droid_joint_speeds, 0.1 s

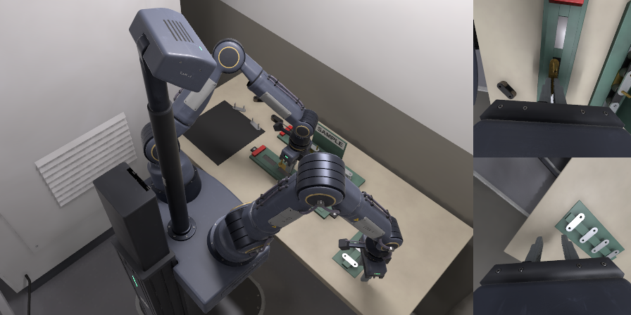R joints 20 10 -30 116 -13 40 4, 274 -467 76, 0 0 -100, 69 73 0, 38. L joints -24 55 20 92 -35 61 -23, 399 -62 58, -10 6 -99, 99 6 -9, 5. Torso joints 533. Base. Camera -344 -578 1225, 43 45 -78, 74 -67 1

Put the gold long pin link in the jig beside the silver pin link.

[0.00, 0.00, 0.00, 0.00, 0.00, 0.00, 0.00, 0.66, 0.02, 0.07, -0.02, 0.02, -0.03, -0.09, -0.03, 1.00, 0.000, 0.000, 0.000, 0.00]
